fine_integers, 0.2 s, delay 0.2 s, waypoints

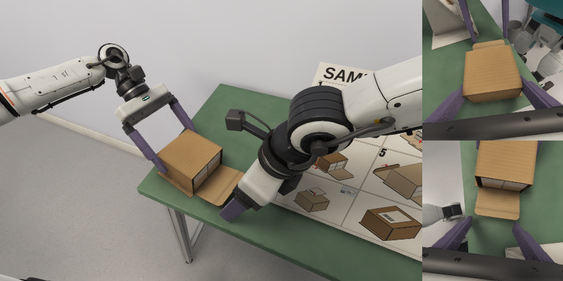R 373 11 32, 12 25 -96, 92 -40 1, 96. L 453 174 39, -28 -65 -71, -92 40 0, 114. Base. Head 14 46. Camera 148 19 426, 67 17 -72, 24 -97 0
37290,1054,3171,-24862,-16261,-3596,9614,45262,17398,3869,13285,-20359,5517,11407,0,0,0,2428,8038

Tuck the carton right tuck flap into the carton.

37269,1139,2130,-23646,-15457,-5800,8013,45216,17365,3918,13376,-20405,5525,10500,-2,2,1,2421,8039
